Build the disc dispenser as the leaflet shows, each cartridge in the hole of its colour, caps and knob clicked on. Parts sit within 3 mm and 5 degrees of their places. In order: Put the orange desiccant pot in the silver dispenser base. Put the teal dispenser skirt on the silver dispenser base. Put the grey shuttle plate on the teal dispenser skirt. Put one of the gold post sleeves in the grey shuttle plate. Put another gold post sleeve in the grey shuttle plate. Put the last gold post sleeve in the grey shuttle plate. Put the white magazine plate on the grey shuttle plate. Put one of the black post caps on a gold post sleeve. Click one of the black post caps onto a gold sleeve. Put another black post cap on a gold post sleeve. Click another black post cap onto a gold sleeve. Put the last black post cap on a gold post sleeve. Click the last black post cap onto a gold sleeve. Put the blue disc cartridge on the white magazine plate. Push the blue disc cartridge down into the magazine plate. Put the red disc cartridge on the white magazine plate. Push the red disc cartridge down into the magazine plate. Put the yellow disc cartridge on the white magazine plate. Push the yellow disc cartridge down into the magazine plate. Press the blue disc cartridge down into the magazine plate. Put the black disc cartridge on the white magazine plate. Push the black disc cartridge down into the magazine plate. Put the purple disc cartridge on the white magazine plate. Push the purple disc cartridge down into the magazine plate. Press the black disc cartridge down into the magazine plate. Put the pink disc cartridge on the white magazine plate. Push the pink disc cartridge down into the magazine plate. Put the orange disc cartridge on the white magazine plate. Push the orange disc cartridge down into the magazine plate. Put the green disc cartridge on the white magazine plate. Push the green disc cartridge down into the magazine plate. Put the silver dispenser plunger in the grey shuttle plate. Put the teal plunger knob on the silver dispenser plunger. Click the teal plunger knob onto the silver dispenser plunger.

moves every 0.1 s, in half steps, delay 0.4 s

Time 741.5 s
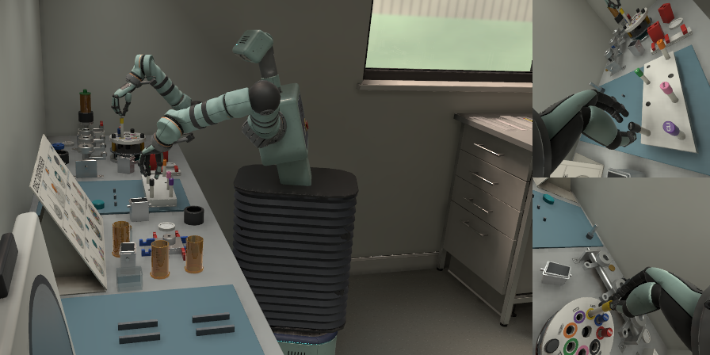C519 R372634795500600500418500442000t513534604i517545604m503544604e439636836 L421654682500600500582500443025t513479604i521442605m505442605e505581650

R500546506501500498500
R498548506t500502499i501499501
R498546506t500504499i500501502m500501501
R500540506t500505499i500503502m500502501 L499496502
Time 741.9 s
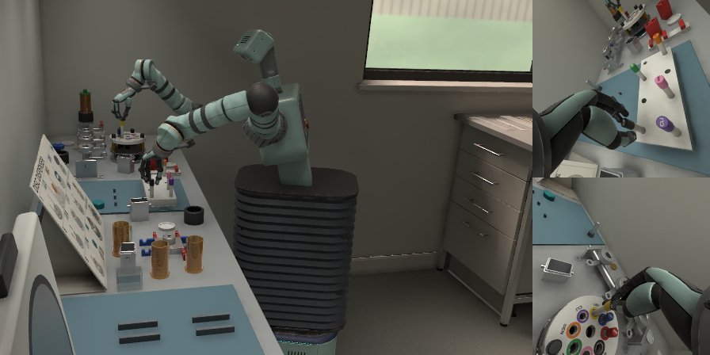C519 R372638795499600500418499442000t513534604i517544604m504544604e440640837 L422657682500600500582500443025t513479604i521442605m505442605e503582649

R503528505t500503500i499506502
R501518504t501502500i499508501m500500499
Rt501501500i499509501
R500514506i499511500m500499499
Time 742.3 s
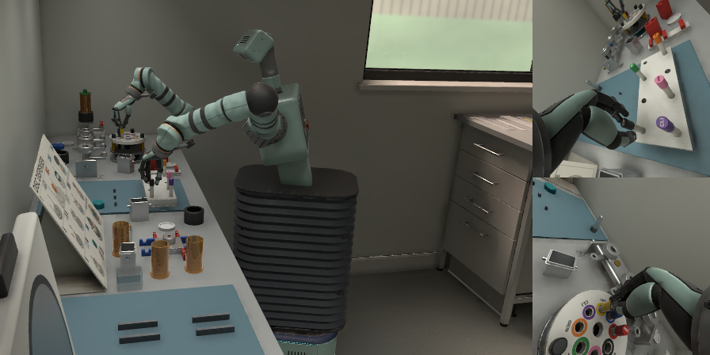C519 R372646795499600500418499442000t513533604i518541604m504544604e442645838 L421658682500600500582500443025t513479604i521442605m505442605e503582649

R499506504t501501499i500510501m500499500
R499494504t501500499i502507502
R501482502t501498499i503500502m500500501
R504474501t500497501i502493501
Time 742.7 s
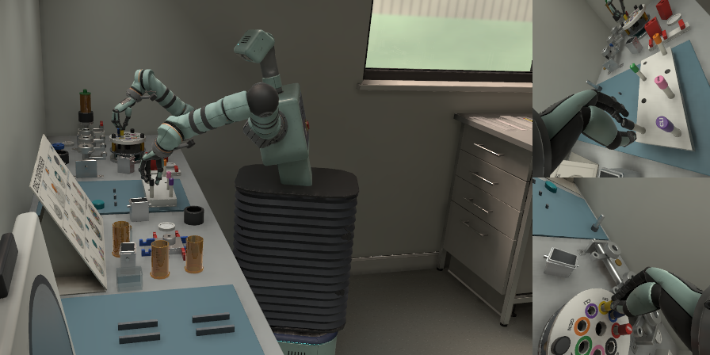C519 R372647795499600499419499442000t512535604i517544604m504544603e443646838 L421657682500600500582500443025t513479604i521442605m505442605e502582649

R506478502t500499501i500493500
Ri498495499
hold
hold
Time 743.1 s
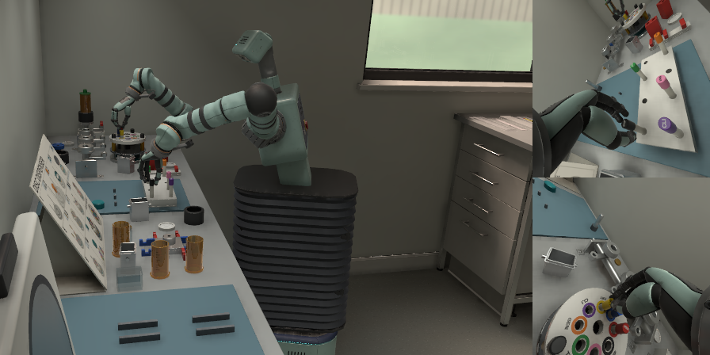C519 R371646796500600500418500442000t514535603i519550605m504544604e442645838 L421658682501600500582499443025t513479604i521442605m505442605e503582649

hold
hold
R497502512t499493500i502507500m502508501
R487506521t499489500i502512500m502512501
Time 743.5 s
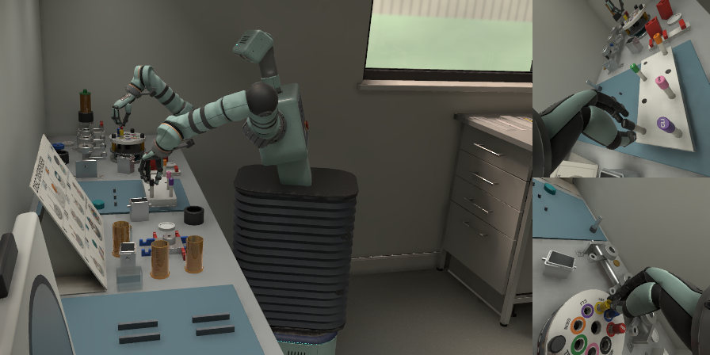C519 R372644796500600500418500442000t513534604i518544605m504544604e441643838 L421657682500600500582500443025t513479604i521442605m505442605e503582649

R488506519
R494502515
R497500510
R498500506m500501500
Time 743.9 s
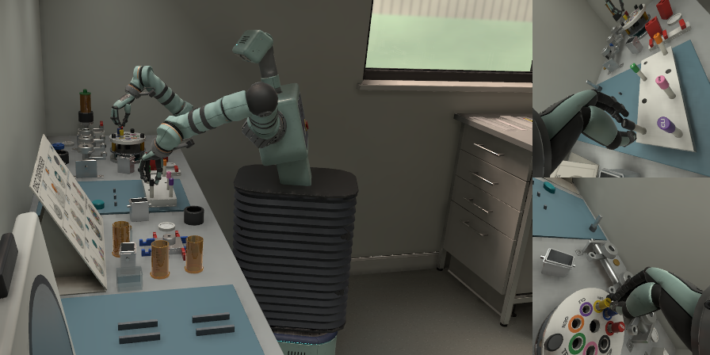C519 R371645797500600500418500442004t513531604i518548605m504548605e442643838 L421657682500600500582500443025t513479604i521442605m505442605e503582649

Ri501500500
hold
hold
hold
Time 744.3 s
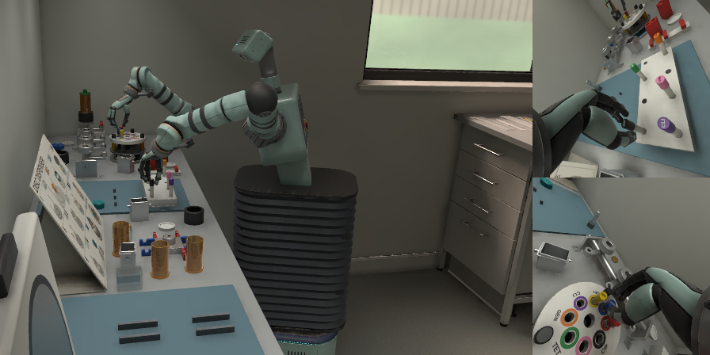C519 R369646800500600500418500442020t512523604i519556605m505556605e441643839 L421658682500600500582500443025t513479604i521442605m505442605e503582649

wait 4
R504504501
R504510501
R502512501
R501512502
R501506502
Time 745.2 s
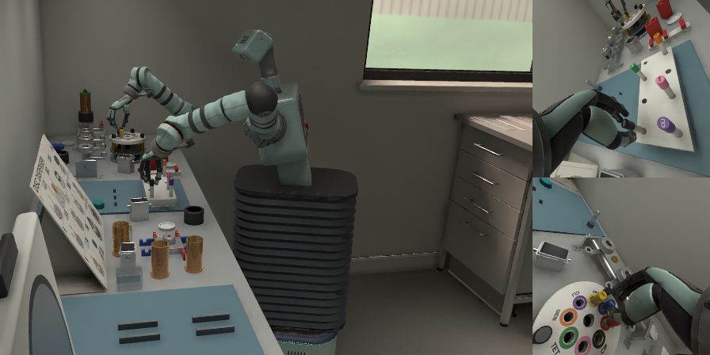C519 R368646800500600500418500442020t512523604i520556605m505556605e441643839 L421658682500600500582500443025t513479604i521442605m505442605e503582649

hold
R504498501
hold
Rt500502500i500499500m500497500
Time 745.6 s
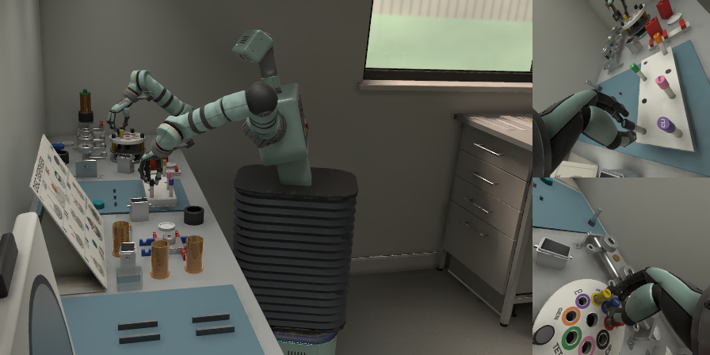C519 R368649800500600500418500442020t512523604i520556605m505556605e442645840 L421658682500600500582500443025t513479604i521442605m505442605e503582649

Rt500504500i500496500m500495500
Rm500495500
Rt500503500i500496500m500495500
Rt500503500i500496500m500496500
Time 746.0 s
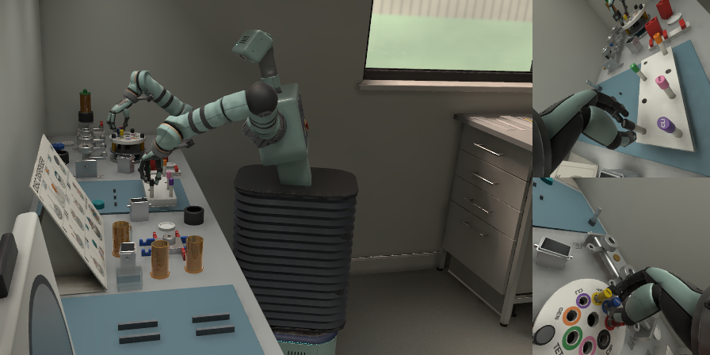C519 R368650800500600500418500442020t512523604i520556605m505556605e442645840 L421658682500600500582500443025t513479604i521442605m505442605e503582649

Rt500503500i500496500m500499500
Rt500499500i500499500m500499499
Rt500504499i499500500m500497499
Rt501508498i499498499m500495498
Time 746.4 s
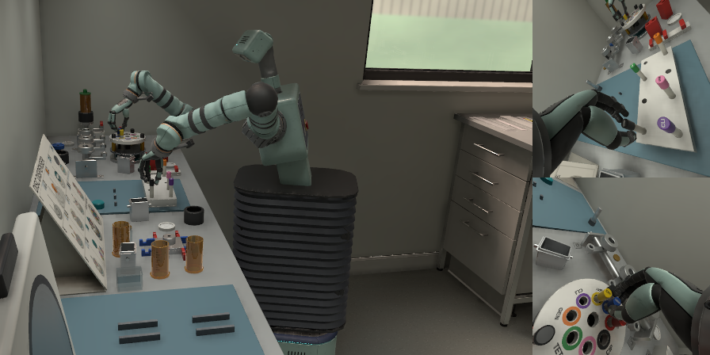C519 R368649800500600500418500442012t513527604i520552605m505551606e442645840 L421658682500600500582500443025t513479604i521442605m505442605e503582649

Rt501506498i499499499m500496498
Rt501506498i499498499
R501496502m499496498
R501496504t500507498i500497499m499495498
R500496506
hold
R501496504
hold
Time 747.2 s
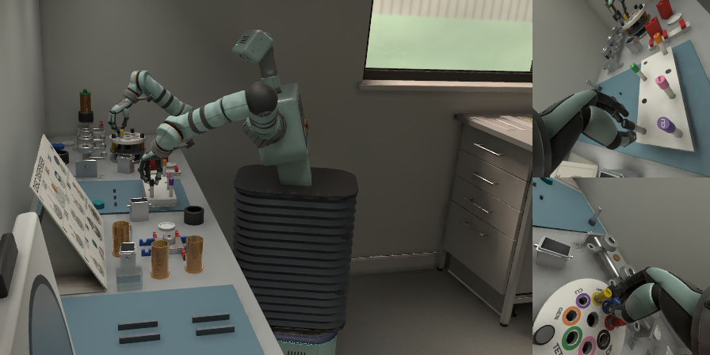C519 R368650800500600500418500442009t513528604i519550605m506550605e442645840 L421658682500600500582500443025t513479604i521442605m505442605e503582649

hold
hold
Rt500503499i500499500m500498500
R504496501t500501500i500500501m500500501
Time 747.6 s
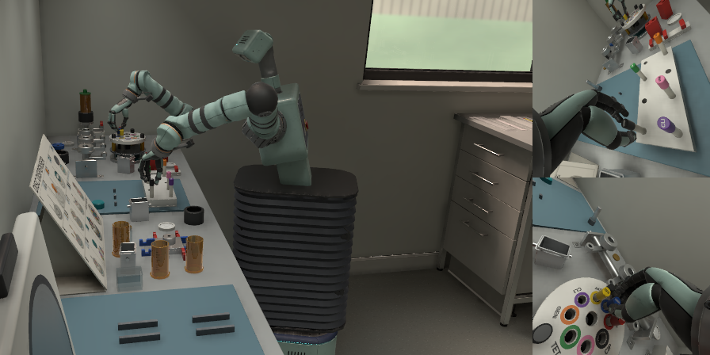C519 R368650800500600500418500442008t513528604i520550605m505549605e442645840 L421658682500600500582500443025t513479604i521442605m505442605e503582649

Rt500499500i500501500m500501500
Rt500498500i500502499m500501499
Rt500498500i500502499m500502499
Rt500497500i500503500m500503500
Rm500503500
Rt500498500m500504500
Rt500498500i500502500
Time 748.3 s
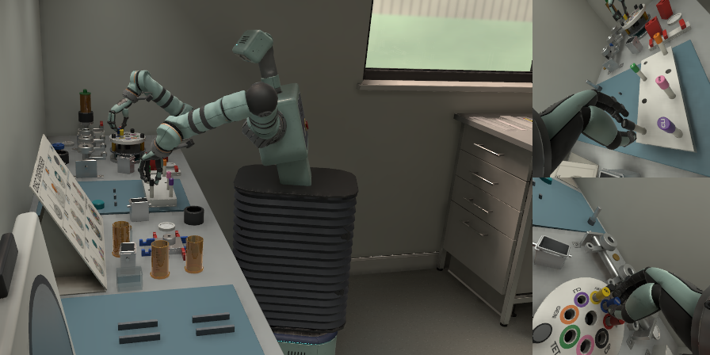C519 R368649800500600500418500442012t513527604i520552604m505551605e442645840 L421658682500600500582500443025t513479604i521442605m505442605e503582649

hold
hold
hold
hold
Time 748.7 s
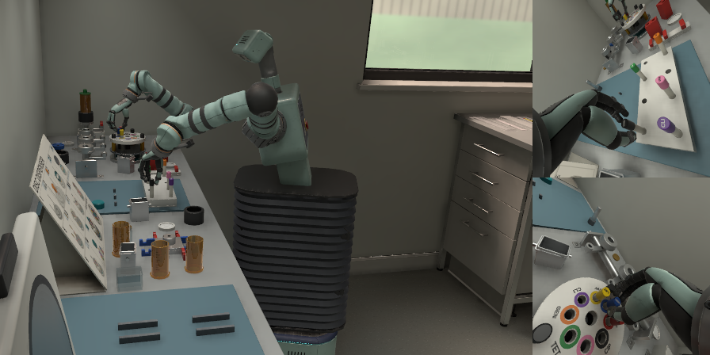C519 R368649800500600500418500442018t513524604i520554605m505555605e442645840 L421658682500600500582500443025t513479604i521442605m505442605e503582649

hold
R504492501
R504484501
R501478502
R501476502
R504480501
hold
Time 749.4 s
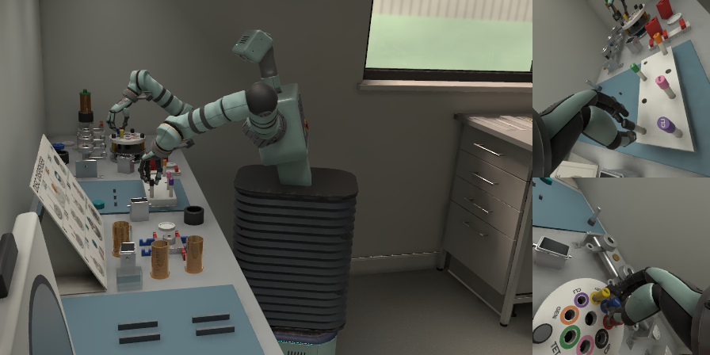C519 R368649800500600500418500442020t513523604i520556605m505556605e442644840 L421658682500600500582500443025t513479604i521442605m505442605e503582649

hold
hold
Lt500496500i499505500m500504500
hold
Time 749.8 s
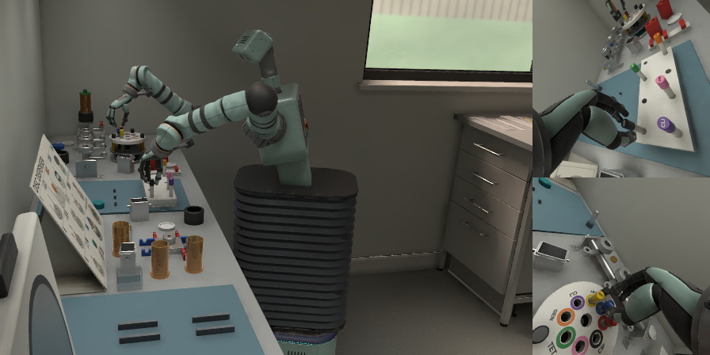C519 R368645800500600500418500442020t513523604i520556605m505556605e441642840 L421658682500600500582500443025t513479604i521442605m505442605e503582649

Lt500496500i500505500m500504500
Lt500497500i500505500m500504500
Lt500497500i500505500m500504500
Lt500497500i500505500m500504500
Lt500497501m500504501
Lt500499500i500501499m500499500
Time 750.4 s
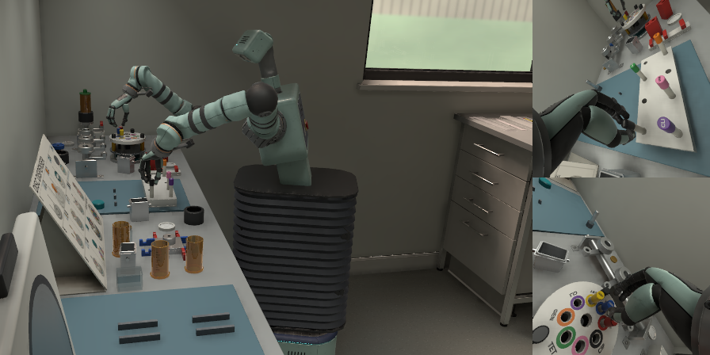C519 R368645800500600500418500442020t513523604i520556605m505556605e441642840 L421658682500600500582500443017t513476604i520446605m505445605e503582649

Lt501495498i499503498m500500499
Lt501492497i499504498m500502498
R504492514 L502486501
R510484536 L504466501i499506499m500503499
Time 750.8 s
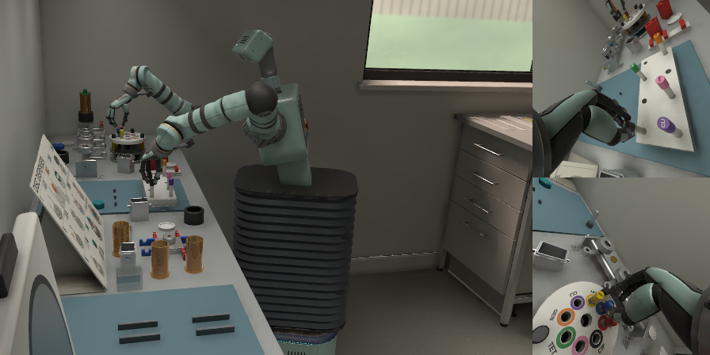C519 R368645800500600500418500442020t513523604i520556605m505556605e441642840 L421658682500600500582500443010t513474605i520451606m505450605e503582649

R515476561e503500526 L502444507t501493498
R519468583 L498430514
R520464596 L490426535499498502500
R521462598 L480432561500494500500
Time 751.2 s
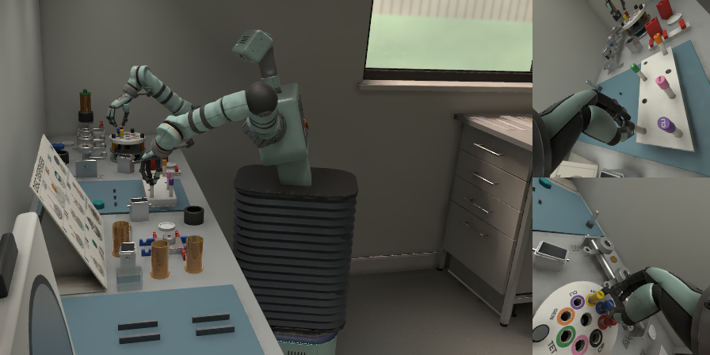C519 R368645801500600500418500442020t513523604i520556605m505556605e441642840 L421657682500600500582500443009t513472604i520451605m505450604e503582649

R521462598 L472446579500492500500t501492498i499506498m500503499
R520464596 L469462591500492500500t502490497i499507498e422558475
R517468582 L467474597502492501500t502489497m500504499e385628460
R515474563 L466480594504490501500e354662478
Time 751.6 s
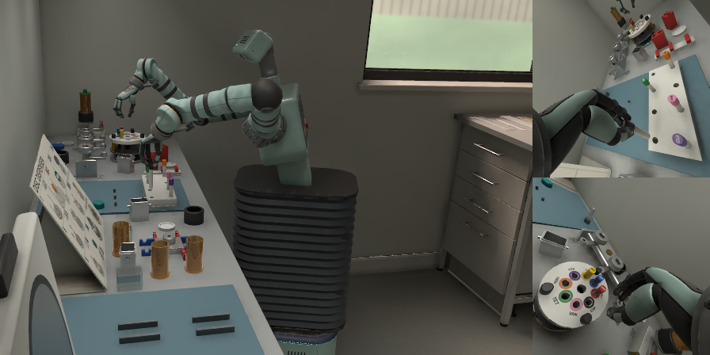C519 R371639818500600500418500442020t513523604i520556605m505556605e443641849 L420643685500600500583500444008t513472604i520451606m505451604e506579651

R510484538 L462484593503488503500i498508497m500505498
R506490516 L464484600499490502500
L469486605500492500500
L469486604500492500500
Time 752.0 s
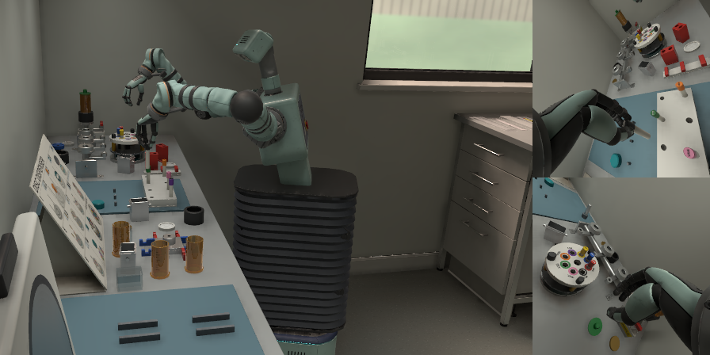C519 R375631838500600500418499442020t513523604i520556605m505556605e445637861 L413635705501600499586499448008t513472604i521452606m505451604e489593646

R504498501 L468488601499490502500
L467488599501490502500
L467490597502492501500
L467490597500492500500
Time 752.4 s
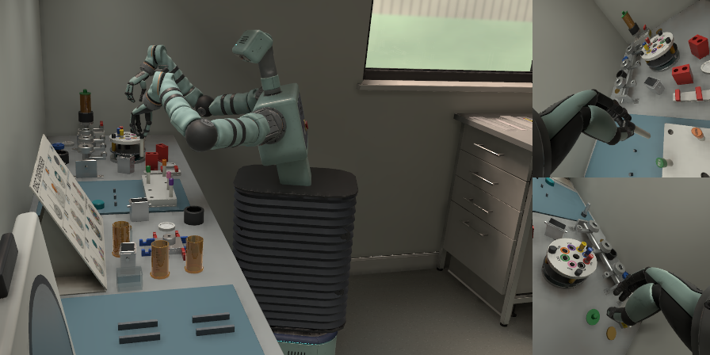C519 R376630843500600500418500442020t513523604i520556605m505556605e446636864 L404632726500600500590500455007t513472604i520452606m506451604e459611654

L467490597502490501500
L467490599502490501500e453498601
L465490596502492501500e461500605
L465490596502492501500
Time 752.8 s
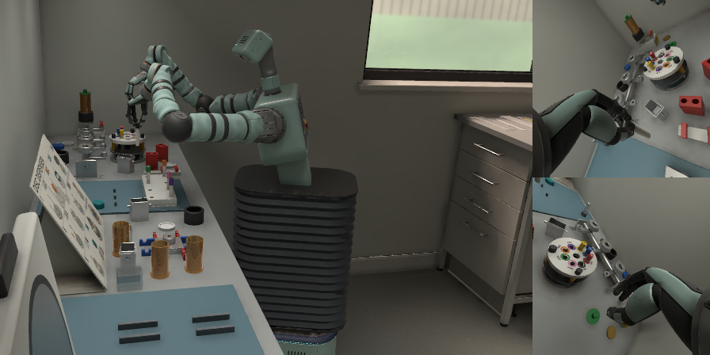C519 R376630843500600500418500442020t513523604i520556605m505556605e446636864 L396629749500600500592500462007t513472604i520452606m506451604e441610673

L466490594502490501500
L466490594502490501500
L466492594502490501500
L466494594502490501500
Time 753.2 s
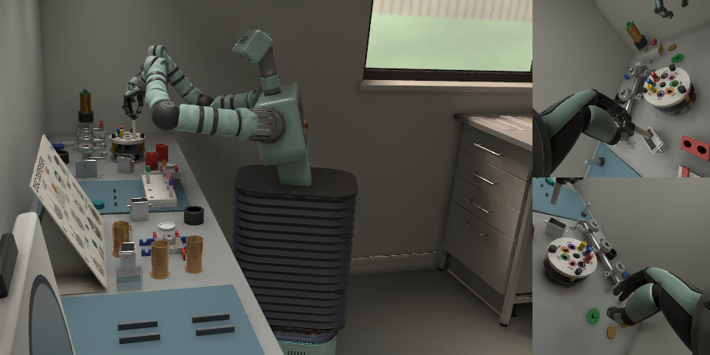C519 R376630844500600500418500442020t513523604i520556605m505556605e446636864 L388627771500600499595500468007t513472604i520452606m506451604e430608696

L468506587501492502500
L472526575501494502500
L479538548504496501500t503489496
L491540516504498501500
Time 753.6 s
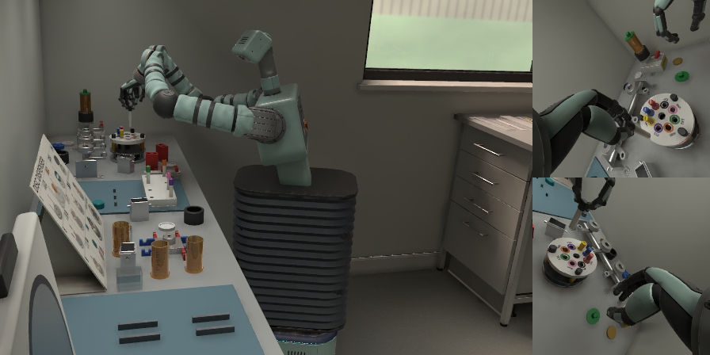C519 R376630844500600500418500442020t513523604i520556605m505556605e446636864 L380625793501600499597499476007t513472604i520452606m506451604e428604721

L497534497
L500522494
L503512497
L503506497
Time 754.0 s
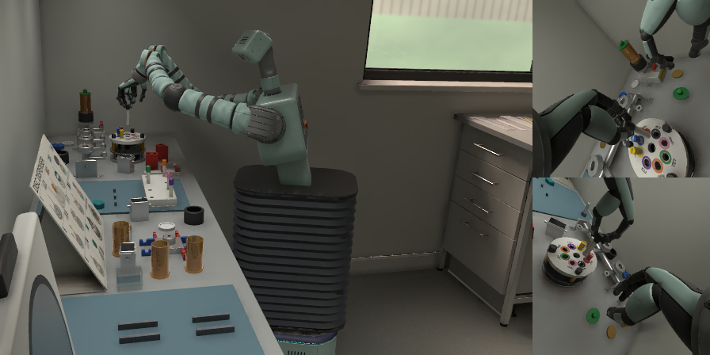C519 R376630844500600500418500442020t513523604i520556605m505556605e446636864 L374629810500600499598500480007t513472604i520452606m506451604e432604741

L503502497
hold
hold
hold
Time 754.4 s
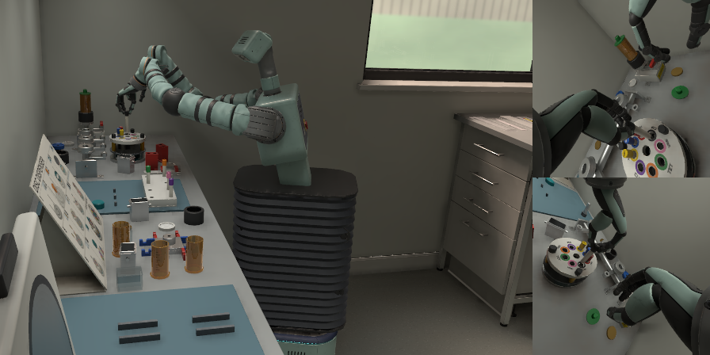C519 R376630843500600500418500442020t513523604i520556605m505556605e446636864 L373635810500600500598500481007t513472604i520452606m506452604e431607741

hold
hold
R503494497 L504496495
R504494495 L506496493
hold
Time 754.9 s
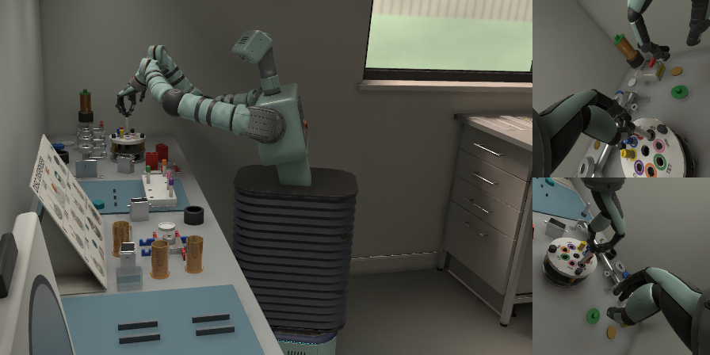C519 R376630844500600500418500442020t513523604i520556605m505556605e446636864 L373636810500600500598500481007t513472604i520452606m506452604e431608741

hold
hold
hold
hold
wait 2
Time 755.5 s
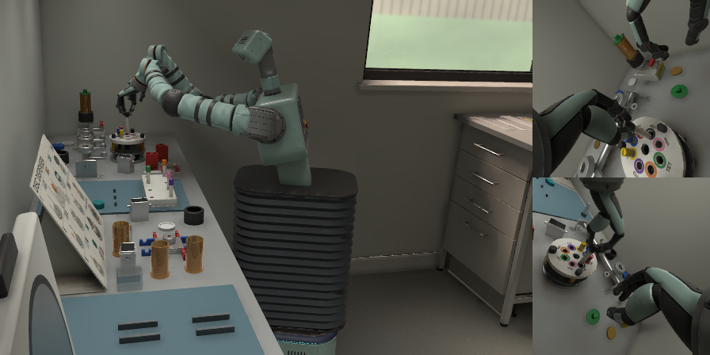C519 R376630843500600500418500442020t513523604i520556605m505556605e446636864 L374636810500600500598500481007t513472604i520452606m506452604e431608740

hold
L503498497502500501500
L501498496504500501500
L501498496506500502500
L503498497506500502500
L503502497505500504500
L503506497
L503510497502500501500
